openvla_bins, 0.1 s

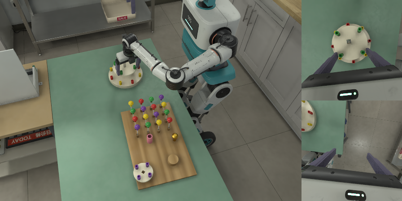R -129 -613 1642, 0 62 79, -29 -75 59, 128. L -133 -183 1477, -12 42 90, 87 -39 30, 116. Base. Camera 1148, 0 -62 -79

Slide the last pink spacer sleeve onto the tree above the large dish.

128 128 128 128 128 128 255 128 126 126 128 128 128 230 128 128 128
